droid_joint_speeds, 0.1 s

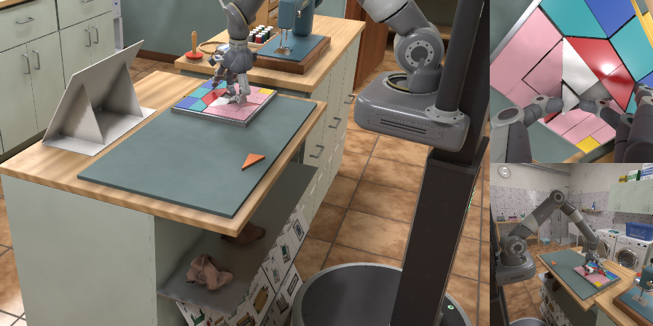R joints -16 43 -27 102 13 45 3, 618 -52 47, 3 -5 -100, 79 -61 5, 24, tips 0 -25 158, 30 113 166, 0 23 160, -30 113 166. Torso joints 780. Base. Camera -215 1496 756, 40 -78 -48, -88 -48 5

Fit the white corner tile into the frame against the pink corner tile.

[0.02, 0.05, 0.03, 0.00, 0.04, -0.06, 0.00, 0.86, 0.000, 0.000, 0.000, 0.000, 0.000, 0.000, 0.000, 0.000, 0.000, 0.000, 0.000, 0.000, 0.000, 0.000, 0.000, 0.00]
